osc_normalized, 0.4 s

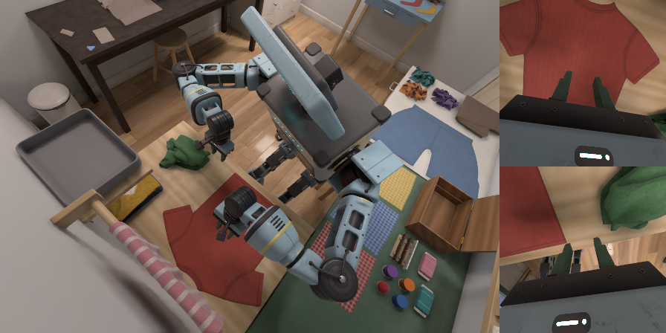R 355 -142 897, 0 0 -100, 27 -96 0, 40. L 494 135 897, 25 7 -97, 29 -96 1, 40. Base. Camera 610 266 1709, -36 -32 -87, -82 55 14

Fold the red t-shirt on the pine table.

[0.000, 0.000, 0.000, 0.000, 0.000, 0.000, 0.26, 0.000, 0.000, 0.000, 0.000, 0.000, 0.000, 0.27, 0.013, -0.007, 0.000]
